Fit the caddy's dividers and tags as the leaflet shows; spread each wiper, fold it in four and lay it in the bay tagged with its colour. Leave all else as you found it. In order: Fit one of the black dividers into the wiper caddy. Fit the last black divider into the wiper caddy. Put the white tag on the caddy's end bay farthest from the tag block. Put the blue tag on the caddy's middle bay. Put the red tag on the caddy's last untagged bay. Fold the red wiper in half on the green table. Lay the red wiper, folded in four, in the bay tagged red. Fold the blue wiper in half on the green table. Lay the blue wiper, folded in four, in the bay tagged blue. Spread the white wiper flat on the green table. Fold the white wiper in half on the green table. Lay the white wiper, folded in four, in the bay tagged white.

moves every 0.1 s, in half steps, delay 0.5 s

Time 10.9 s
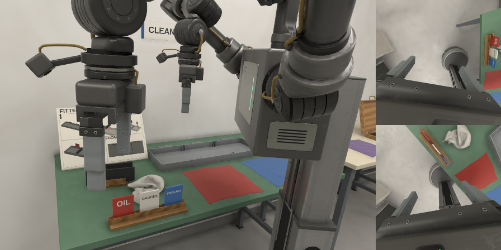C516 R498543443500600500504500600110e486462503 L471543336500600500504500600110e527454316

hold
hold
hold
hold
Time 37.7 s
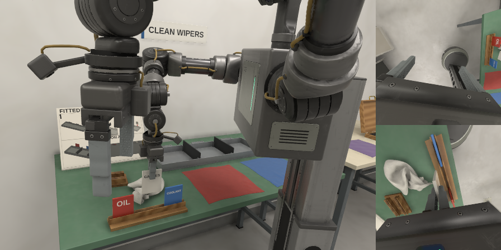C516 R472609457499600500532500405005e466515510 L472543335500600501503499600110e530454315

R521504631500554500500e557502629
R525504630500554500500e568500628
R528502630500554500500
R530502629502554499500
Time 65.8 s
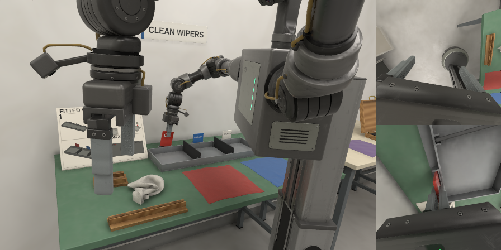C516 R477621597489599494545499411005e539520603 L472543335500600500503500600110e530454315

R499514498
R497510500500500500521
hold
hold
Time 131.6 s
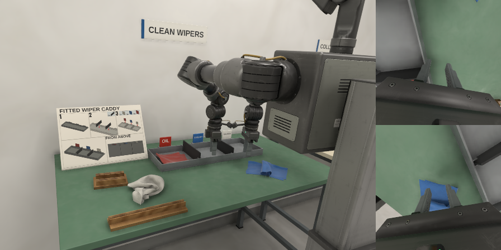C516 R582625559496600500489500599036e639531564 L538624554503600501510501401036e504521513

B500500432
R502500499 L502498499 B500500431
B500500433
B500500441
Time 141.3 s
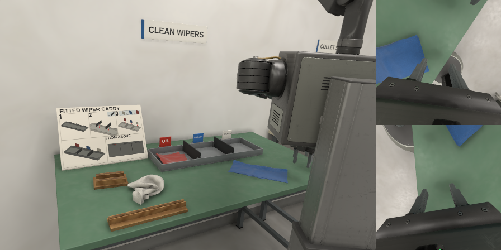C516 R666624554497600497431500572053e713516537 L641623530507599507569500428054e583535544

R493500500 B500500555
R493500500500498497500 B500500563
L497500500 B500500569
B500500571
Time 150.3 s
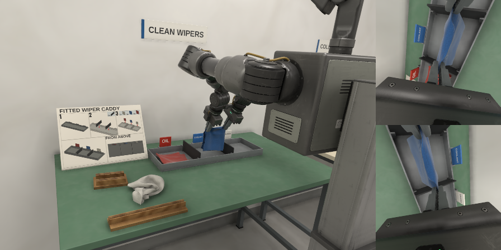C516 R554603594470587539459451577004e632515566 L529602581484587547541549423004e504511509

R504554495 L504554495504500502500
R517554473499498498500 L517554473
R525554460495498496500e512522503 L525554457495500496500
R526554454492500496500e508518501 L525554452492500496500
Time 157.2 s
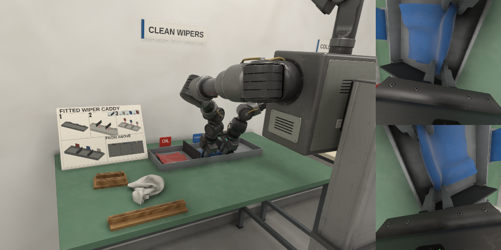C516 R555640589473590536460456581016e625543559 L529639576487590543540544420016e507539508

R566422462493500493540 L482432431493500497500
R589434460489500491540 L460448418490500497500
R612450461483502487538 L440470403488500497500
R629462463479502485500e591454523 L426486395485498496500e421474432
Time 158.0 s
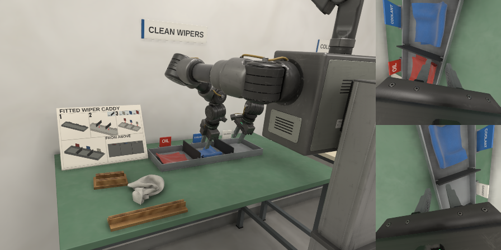C516 R573612576477592531458462583044e640522569 L526615556489591539541540418042e492519502

R639470463478502484500 L416500391484500495500
R632470464480502482500 L416500391484500495500
R606476470482502486500e574466486 L420500393485498496500
R574484479487500489500e548460488 L418500394485498496500e461506385
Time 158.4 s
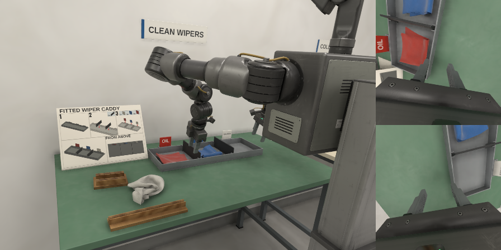C516 R600605569487598518456478587060e659513572 L509614535492595530542530415044e475514486

R539492489e524472492 L415500393482500496500
L414502392484500495500
R502498499 L418500397485500496500e483514389
L420500397485498496500
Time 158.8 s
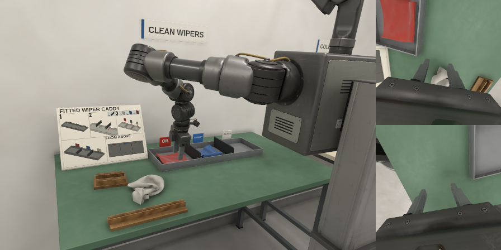C516 R626599561497600505455494589060e681508571 L491614513495598519543519412044e461513464

L438498419488498497500
L456496443492500499500
L479498471494500499500
R500502503
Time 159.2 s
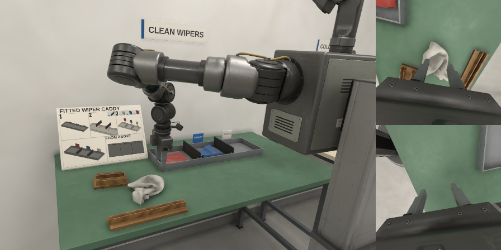C516 R633597559500600500455500589060e688502569 L474614492498600508544508411044e454513441

hold
hold
hold
L500512490511476505480
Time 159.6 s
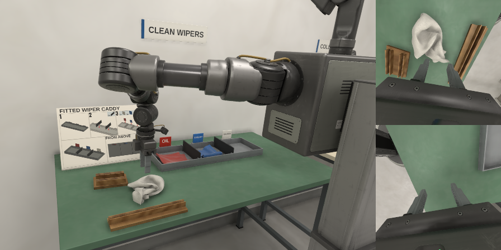C516 R634597559500600500455500589060e688503569 L462613476500600501544501410044e452516424

L500522480522448506500
L502530469532426504500
L501534464539416499500
L503536463545412494500
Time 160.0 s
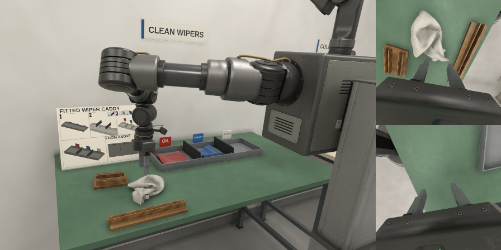C516 R634598559500600500455500589060e688503569 L462613476500600500545500411044e452516423

L503534463546412489500
L503534463549412482500
L503536466551416478500
L499548471548428478500
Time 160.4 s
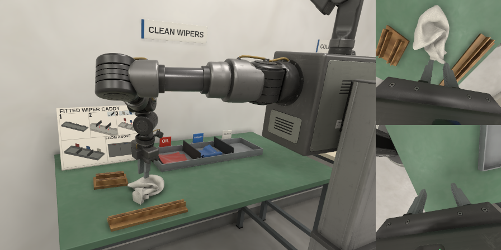C516 R634598559500600500455500589060e688503569 L462618472495599515574514435024e453519411

L494556482539442479500
L493562497525466487500
L494560512513486493500e482536557
L495548516e491538541
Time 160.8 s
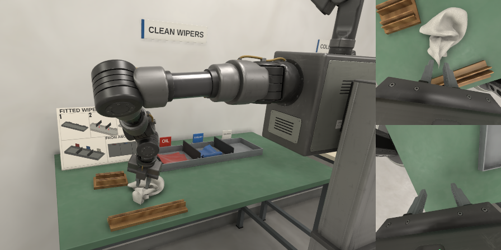C516 R634597559500600500455500589060e688503569 L462625465487591540599516496024e459523390

L498536511500500500476
L499518506
hold
hold
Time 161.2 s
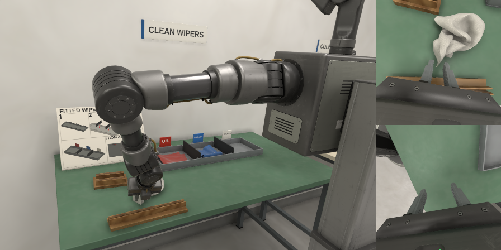C516 R634597559500600500455500589060e688503569 L461637462481582555595501531024e459526391

hold
hold
R486494495492500513490 L501494502498502501500
R470490490484500529500 L502486503496504501500
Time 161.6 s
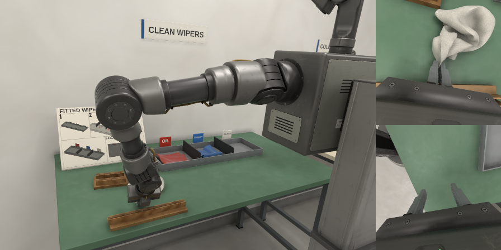C516 R634597559500600500455500589060e687503569 L461643464481581555595500532002e457532397

R448482483473500552500 L505474506490506500500
R432474478463500569500 L509464509484508499500
R421464476459500579500e609566460 L509448513480510500500
R419460477458502582500e588568461 L512436516474514499500
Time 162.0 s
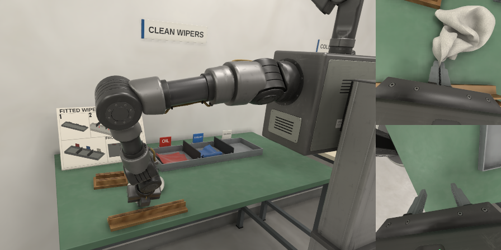C516 R633597559500600500455500589060e687503569 L461643464481581555595500532002e457532397

R419456480458502582500e561572468 L514424519470518497500
R422452480458500582500 L515412521468522496500
R423450482457500583500 L518400524466524497500
R432454485459502579500 L520392525466526497500
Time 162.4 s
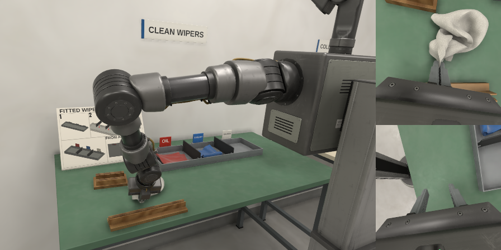C516 R622593555463591480455501589050e704510564 L462637466484585549596503527002e458528395

R450462489468502565500 L524388527469528498500
R467474492477502546500 L529388526472528498500
R483486493487500527500e491540494 L532400524477524499500e483466582
Re493514500 L534412523482522499500e488452575
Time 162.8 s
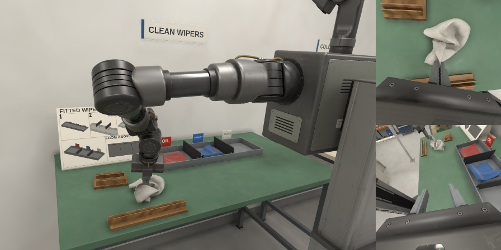C516 R605584551422549460455501589050e716524558 L465621470490594533599506513002e458523394

L537416527486524498500e493432569
R500500500 L545410532488526497500e502410570
L554400537489528498500e510394575
L564400540492530499500e524380574
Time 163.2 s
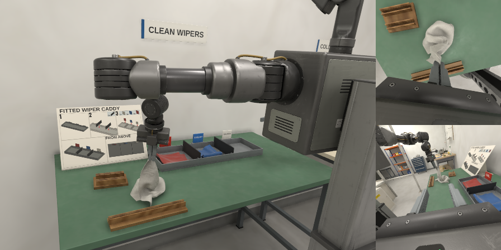C516 R596577549411506455455500589050e714541556 L470598475495599516600506493002e454520406

L572406544492532499500e537370575
L574412548493532497500e550368570
L579416551496530498500e558384569
L584422555496530498500e558408569
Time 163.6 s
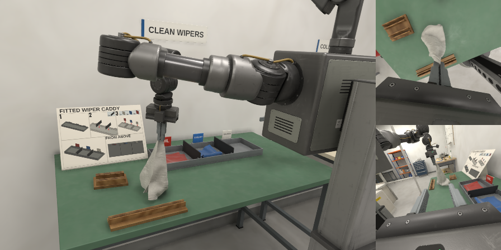C516 R595577549411503455455500589050e713543556 L478580480498600507597503476002e453507420

L588428557496530498500e557426572
L592434562499530498500e561436574
L593438563499530498500e564442572
L593442563500528497500e569448568
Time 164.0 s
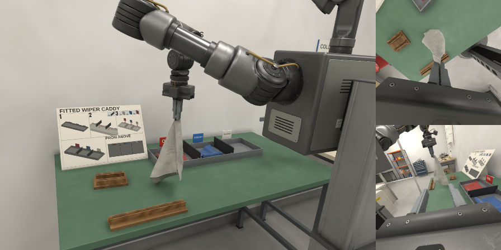C516 R596577549411503455455500589050e713542556 L493561489499600502590502456002e460481435

L595444562500528497500
L596444564502528499500
L596446564500528500500
L589450561500526500500e585464552
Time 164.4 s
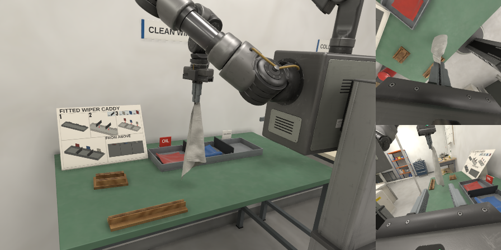C516 R595577549411503455455500589050e713542556 L511547500500600500578501438002e473464450

L583454556502524499500e581468543
L572458549502522499500e572474534
L560464538502518499500e563480529
L547472530500514500500
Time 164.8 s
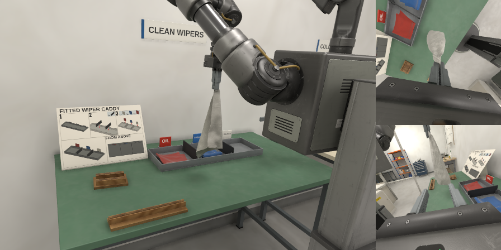C516 R595577549411503455455500589050e713542556 L530535513500600500565500424002e488454464

L535480524500512500500
L525486517
L515492511502504499500
hold
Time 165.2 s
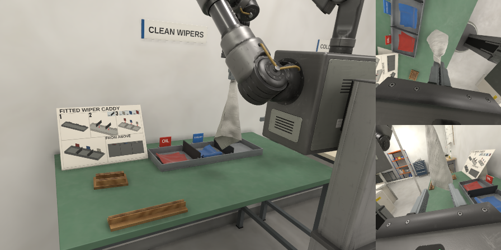C516 R596577549411503455455500589050e713542556 L547526524500600500551500414002e505447473

L500498500
hold
hold
hold
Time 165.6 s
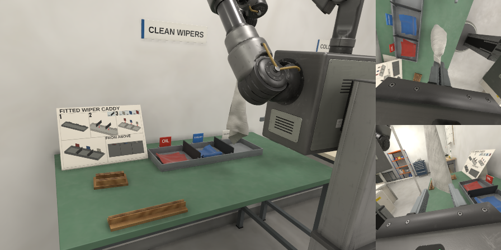C516 R596577549411503455455500589050e713542556 L554522528500600500545500411002e514445477

hold
hold
hold
hold
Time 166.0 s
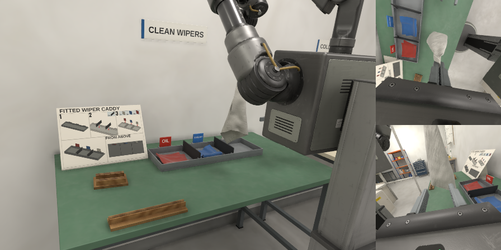C516 R595577549411503455455500589050e713542556 L554522528501600500545500410002e515445477

hold
hold
hold
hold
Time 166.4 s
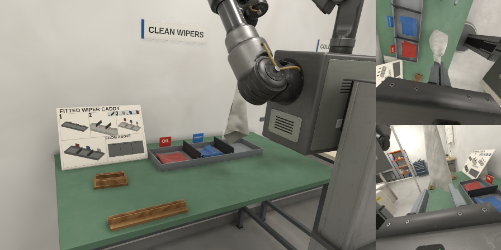C516 R596577549411503455455500589050e713542556 L554522529501600500545500410002e515445477

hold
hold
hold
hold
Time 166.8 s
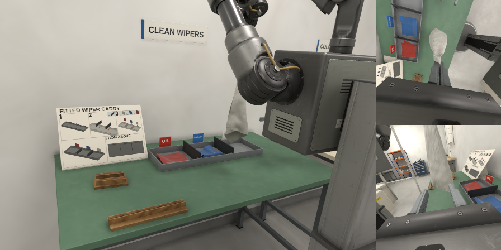C516 R596577549411503455455500589050e713542556 L554522529501600500545500410002e515445477

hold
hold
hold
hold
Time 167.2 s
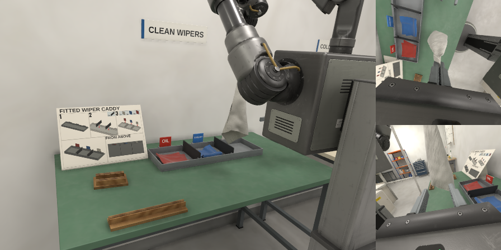C516 R596577549411503455455500589050e713542556 L554522529501600500545500410002e515445477

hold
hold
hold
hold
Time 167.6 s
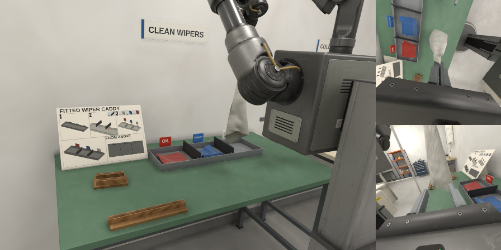C516 R596577549411503455455500589050e713542556 L554522529501600500545500410002e515445477

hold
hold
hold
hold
